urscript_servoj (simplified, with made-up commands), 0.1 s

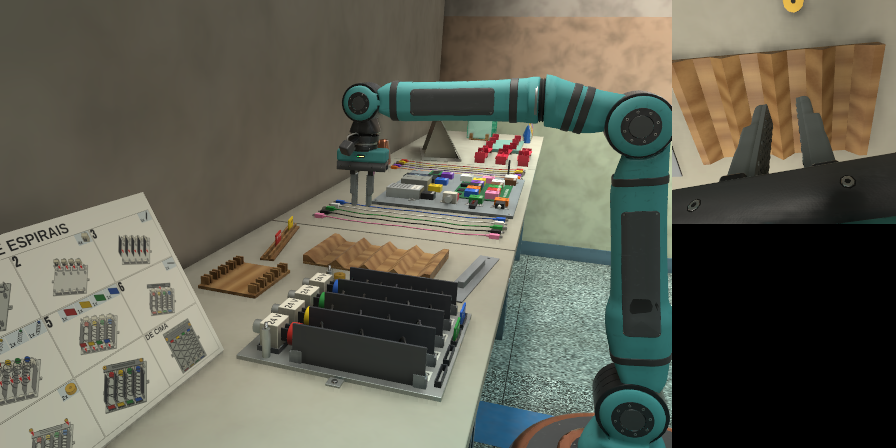R joints 12 2 91 0 87 84, 666 -127 1021, -1 0 -100, 99 -11 -1, 22. Base. Camera 543 1214 1348, 13 -95 -27, -99 -14 2
servoj([0.2077, 0.0369, 1.5895, 0.0038, 1.5184, 1.4716])
rq_move(205)
set_base([0.000, 0.000, 0.0000])

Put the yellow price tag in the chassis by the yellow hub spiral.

servoj([0.2681, 0.1279, 1.5102, -0.0026, 1.5012, 1.3937])
set_base([0.000, 0.000, -0.0001])
